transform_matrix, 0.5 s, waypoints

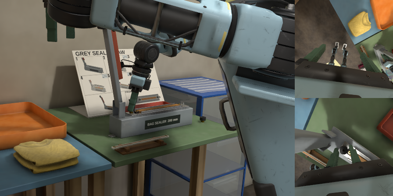R 394 -409 101, 21 3 -98, 4 -100 -2, 33. L 495 20 379, 0 0 -100, 0 -100 0, 110. Base. Camera 177 868 441, 12 -97 -23, -99 -13 4
right matrix: 0.976 0.037 0.215 0.394 0.032 -0.999 0.025 -0.409 0.215 -0.018 -0.976 0.101; gripper: 0.033
left matrix: 1.000 0.000 0.000 0.495 0.000 -1.000 0.001 0.020 0.000 -0.001 -1.000 0.379; gripper: 0.110
base: 0.000 0.000 0.000

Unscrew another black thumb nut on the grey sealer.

right matrix: 0.974 -0.076 0.213 0.394 -0.078 -0.997 0.001 -0.408 0.212 -0.018 -0.977 0.102; gripper: 0.018
left matrix: 1.000 0.000 0.000 0.496 0.000 -1.000 0.001 0.020 0.000 -0.001 -1.000 0.380
